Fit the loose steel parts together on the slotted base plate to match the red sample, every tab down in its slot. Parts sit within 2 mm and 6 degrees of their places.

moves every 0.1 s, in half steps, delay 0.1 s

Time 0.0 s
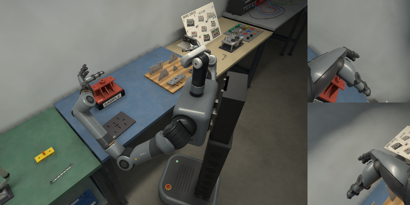C544 R546671566401490514517464592096t517487622i529606624m506607625r482607621e583751477 L410655474548489587588499452096t517513622i529394624m506393625r482393621e456722377

hold
R500494500 L500494500
R500480500e501482502 L500480500e500482500
R500464500e500464500 L500464500e500464500
R502452499e501454502 L502452499e500454500
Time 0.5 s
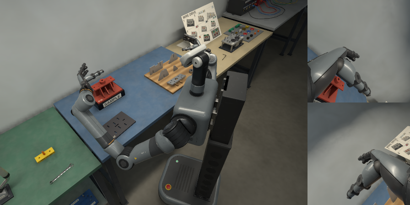C544 R546668566401490514517464592096t517487622i529606624m506607625r482607621e583749478 L410652474548489587588498452096t517513622i529394624m506393625r482393621e456721377

R502450499e505456504 L502450499e497452499
R500452500e505456504 L500450500e497454499
R500462500e498460497 L498462501e502460499
R500478500e488468489 L500480500e506474498
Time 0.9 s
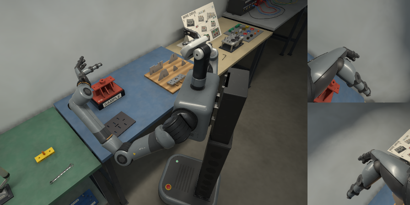C544 R546658566401491514517464592096t517487622i529606624m506607625r482607621e584740479 L410641474548489587588499452096t517513622i529394624m506393625r482393621e455711377

hold
hold
hold
hold
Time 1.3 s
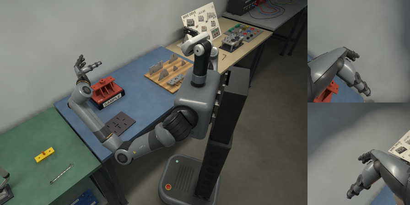C544 R546656566401490514517464592096t517487622i529606623m506607625r482607621e582735477 L410640474548489587588498452096t517513622i529394623m506393625r482393621e456707377

R500500500
B500500497
B499500490
B499500478
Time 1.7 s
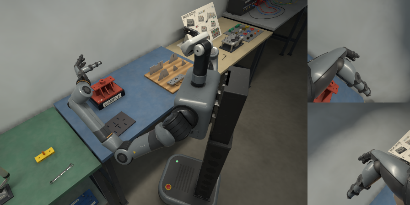C544 R546656566402490515517464592096t517487622i529606624m506607625r482607621e582736477 L411640474548489587587498451096t517513622i529394624m506393625r482393621e456707377

R503500501 L502500503 B498500466
B498500456
B497500448
R503500501 L501498502 B497500440
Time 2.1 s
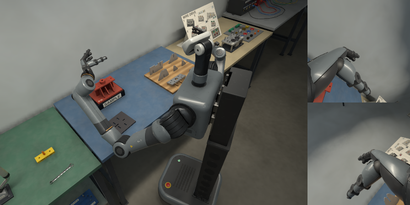C544 R562657566404490525527464589096t517487622i529606623m506607625r482607621e588736474 L418640489557489581582499442096t517513622i529394623m506393625r482393621e453707386

B496500433
R503500498 B496500427
B495500423
B495500420
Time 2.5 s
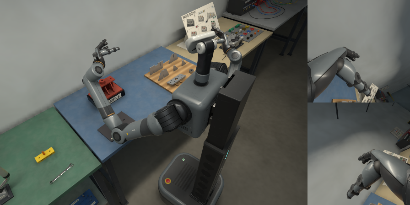C544 R593657561411490544544464582096t517487622i529606623m506607625r482607621e598735466 L435640515572489568568498427096t517513622i529394624m506393625r482393621e449707405

B495500419
B496500418
L501500502 B496500420
B495500423
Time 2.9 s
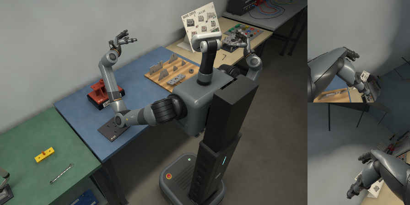C544 R626657547424490564562464569096t517487622i529606623m506607625r482607621e609735454 L462640540586489549549499413096t517513622i529394623m506393625r482393621e450707430

R500498500 B495500428
L499498496 B496500434
B497500442
B497500450
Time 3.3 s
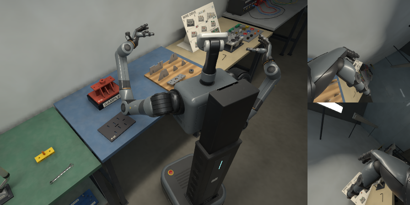C544 R652656529438490578575464555096t517487622i529606623m506607625r482607621e616735441 L490640556595489530530499405096t517513622i529394624m506393625r482393621e455707452

R497500502 B498500459
L497500499 B498500470
B499500480
L496500498 B499500491
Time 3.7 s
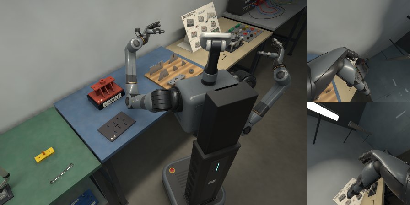C544 R664657517448490585581464546096t517487622i529606623m506607625r482607621e619735433 L506640562598489519519498402096t517513622i529394624m506393625r482393621e460707464

R497500502 L496500498 B494500498
B481500502
B467500501
B454500499
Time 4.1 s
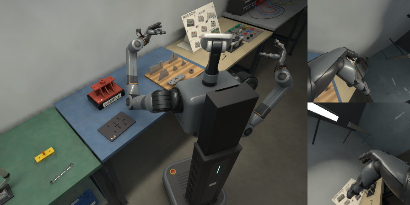C544 R665657513448491585581464546096t517487622i529606624m506607625r482607621e620736429 L507641559598489519519498402096t517513622i529394623m506393625r482393621e462707462

B445500498
B441500499
B442500499
B447500499
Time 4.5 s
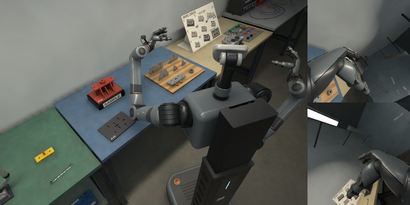C544 R673657489448490585581464545096t517487622i529606623m506607625r482607621e626736408 L516639535598489519518499402096t517513622i529394623m506393625r482393621e469707441

L498502504 B456500500
B468500500
B483500500
B495500503
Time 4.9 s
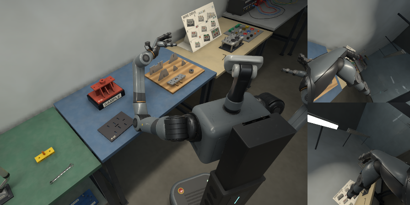C544 R678656472448490585581464545096t517487622i529606623m506607625r482607621e632736389 L521639518598489519519499402096t517513622i529394623m506393625r482393621e474707423

B501500512
R497500507 B501500525
L496498498 B500500538
B500500548
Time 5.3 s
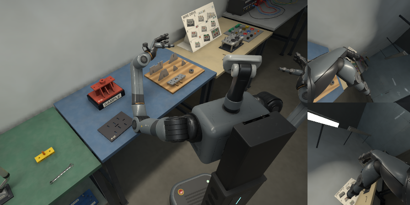C544 R674657478445491583579464549096t517487622i529606623m506607625r482607621e632736390 L515640517597489523523498403096t517513622i529394623m506393625r482393621e474707419

R496498498 L497498495 B500500556
B500500563
B500500569
R500500500 L499500498 B500500574
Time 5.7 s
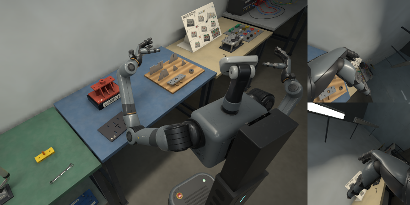C544 R654657493431491572570464562096t517487622i529606623m506607625r482607621e629736399 L491640504591489539539498408096t517513622i529394623m506393625r482393621e468707402

B500500578
B500500581
B500500581
B500500578
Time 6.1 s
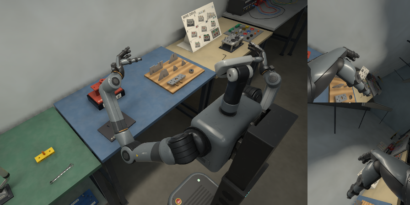C544 R625657508417490554554464576096t517487622i529606623m506607625r482607621e622736411 L463640481580489559559499419096t517513622i529394623m506393625r482393621e464707377

B500500574
B500500569
B501500562
B501500553
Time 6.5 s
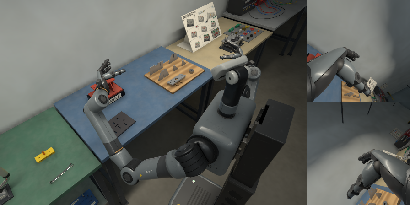C544 R595656516407490535536464586096t517487622i529606623m506607625r482607621e613736421 L443640455566489575575499434096t517513622i529394623m506393625r482393621e467707353

B500500544
L501500502 B500500534
R504500499 L504498502 B500500523
B500500510
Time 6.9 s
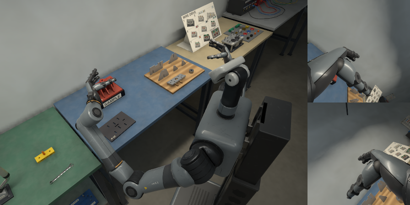C544 R577656517403490523525464590096t517487622i529606623m506607625r482607621e606736426 L434640438556489582583499444096t517513622i529394623m506393625r482393621e470707338

R503500501 L501500504
hold
hold
R500500500
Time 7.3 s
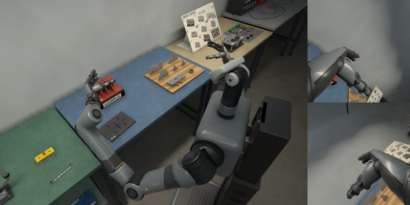C544 R577657518403490522524464590096t517487622i529606623m506607625r482607621e605735426 L434640437555489583583498445096t517513622i529394623m506393625r482393621e471707337

hold
hold
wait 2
Rr501487501
Rr503461495
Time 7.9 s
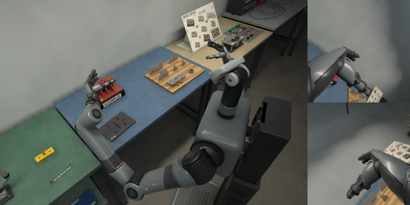C544 R577657518403490522524464590096t517487622i529606623m506607625r482607621e605736426 L434640438555489583583498444096t517513622i529394623m506393625r482393621e471707337

Rr505440469
Rr504449452
Rr501475454
hold
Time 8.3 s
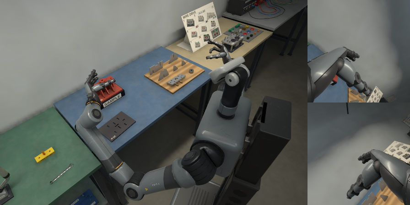C544 R577657518403490522524464590096t517487622i529606623m506607625r487545593e605736426 L434640437555489583583498444096t517513622i529394623m506393625r482393621e471707337

Rr500500491
Rt500501500i500499500m500499500r500500497
Rt500506502i499494501m500493500 L498500494
Rt500512502i499489501m500488500 L499502484498498501500
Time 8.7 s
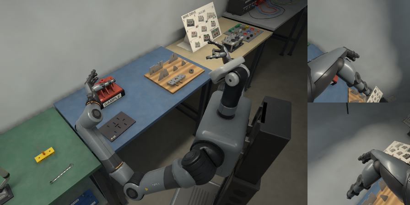C544 R577657518403490522524464590096t517487622i529605624m506607625r487540568e605736426 L434640437555489583583498444096t517513622i529394623m506393625r482393621e471707337

Rt500514502i499486501m500488500 L497506466495498503500
Rt500511500i499488500m500488500 L494508447493498504500
Rt500509499i499489500m500488500 L490510426489496505500
Rt500508499i499489500m500488500 L487514411487494506500
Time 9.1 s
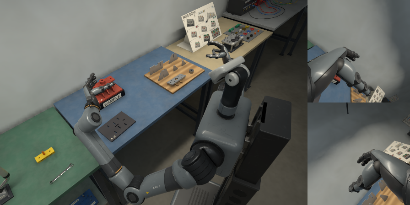C544 R577657518403490522524464590073t517502624i528590625m506593625r487540567e605736426 L433641431554492584584498446096t517513622i529394623m506393625r482393621e472708331

Rt500511500i499488500m500488500 L488514401485494507500
Rt500512500i499488500m500488500 L487516396485494507500
Rt500511500i499488500m500488500 L487516396485494507500e519498438
Rt500510500i499494500m500493500 L486516397485494507500e521498441
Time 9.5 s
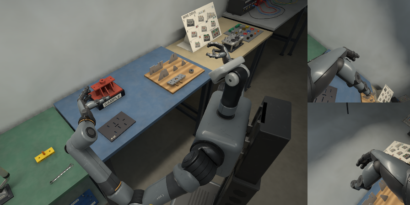C544 R577656518403490522524464590046t517514624i526576625m506577625r487540567e605736426 L430645410549504587587497451096t517513622i529394623m506393625r482393621e474707316

Rt500509500i500495500m500495500 L485516396484494508500e521492441
Rt500503499i500496499m500497499 L485516396484494505500e522490443
Rt500499500i500498500m500499500 L485516396484494505500e524488446
Rt500502500m500498500 L486516394484494505500e524486449
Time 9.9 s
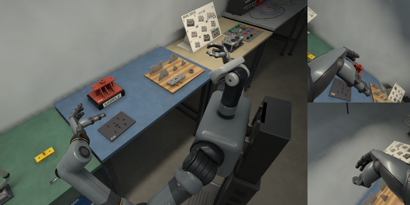C544 R577657518403490522524464590027t517524623i525568625m506569624r487540567e606736426 L427649388544515588590496456096t517513622i529394623m506393625r482393621e479706303

Rt501514497i499494498m500494498r500500498 L486516397484494505500e524486453
Rt499500500i500500499m500499500r500500499 L486516397483494504500e522484457
Rt500499500i500502500r500500501 L485516396483494504500
Ri500504501r500500501 L485516396483494504500
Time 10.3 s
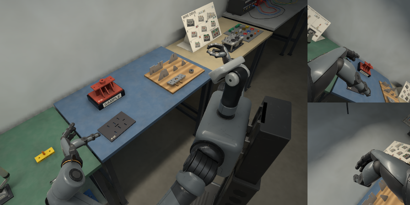C544 R577656518403490522524464590017t517531622i525563623m506565623r487540566e605735426 L424653365539527588592494461096t517513622i529394623m506393625r482393621e485703293

Rt500499501 L486516397483494504500
L486516397482494505500
L485516400483494504500
L486516402483494504500
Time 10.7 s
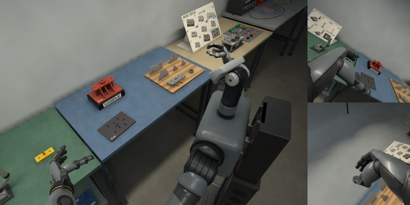C544 R577656518403490522524464590025t517526624i525567624m506567624r487540567e605735426 L420657342534539586594492467096t517513622i529394623m506393625r482393621e490699284

L487514413485494503500
L489512428487496502500
L493508449491496501500
L496504469
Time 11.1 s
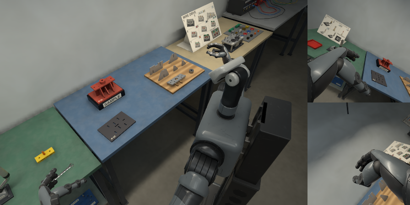C544 R577656518403490522524464590025t517526624i525567624m506567624r487540567e605735426 L418660323530548583595490471096t517513622i529394623m506393625r482393621e493694279

L497504485497500499500
hold
L500500500498500501500
hold
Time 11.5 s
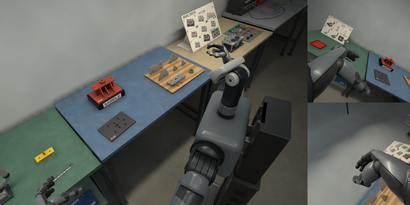C544 R577656518403490522524464590025t517526624i525567624m506567624r487540567e605735426 L417661319529550582596490473096t517513622i529394623m506393625r482393621e493692278

hold
R500498500
R498494501499496506500
R495488503499490513500e503500512
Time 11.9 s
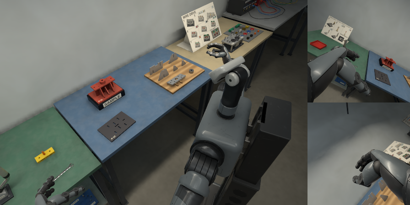C544 R577656518403490522524464590025t517526624i525567624m506567624r487540567e606735426 L417661319528550582596490473096t517513622i529394623m506393625r482393621e493692278

R492480505498484518500e505500518
R490472507495478525500e507500526
R489466509493472533500e507498533
R487462513490464540500e507498541
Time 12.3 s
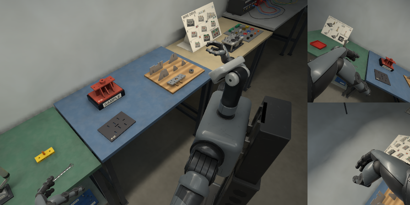C544 R575652518403478512519469593025t517526624i525567624m506567624r487540567e606735430 L417661319528550582596490473096t517513622i529394623m506393625r482393621e493692278

R486458519486458545500e507496548
R485456529480454546500e509492554
R483458540472448549500e509488558
R478462550466442551500e510486563
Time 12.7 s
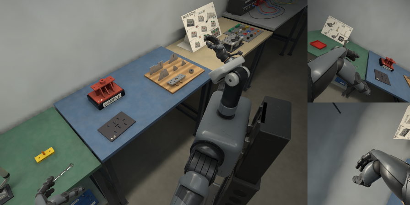C544 R572642521415449488497482598025t517526624i525567624m506567624r487540567e608734441 L417661319528550582596490473096t517513622i529394623m506393625r482393621e493692278

R470468565459438551500e509482568
R460478581452434548500e508476571
R446490597443432544500e508468571
R432504611432432539500e507462574
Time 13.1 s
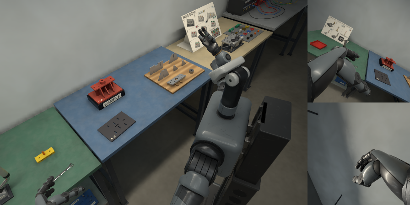C544 R567633534450417476455501589025t517526624i525567624m506567624r487540567e610730455 L417661319528550582596490473096t517513622i529394623m506393625r482393621e493692278

R413522623425434535500e506458575
R396542630416436528500e507450577
R382568634408440519500e506442575
R375594634400446515500e506432575
